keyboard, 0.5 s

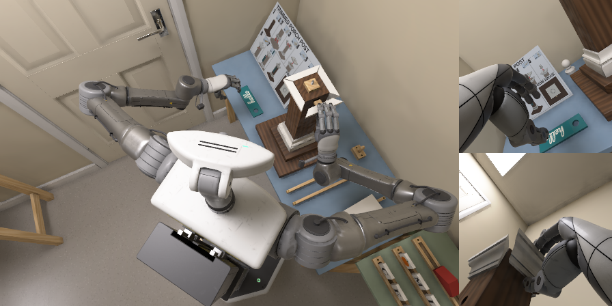R 239 905 496, -8 -17 98, 1 -98 -17, 40, tips 14 22 134, 25 78 135, 7 79 136, -11 80 132. L -80 1137 725, 34 93 15, -85 37 -38, 54, tips 13 -16 134, 25 -86 135, 6 -86 135, -11 -86 131. Base. Camera 1997, -7 93 36, 100 8 0

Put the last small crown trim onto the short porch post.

R> a2 w7 k1 x15 thumb 0 -3 1 index 0 2 0 middle -1 1 0
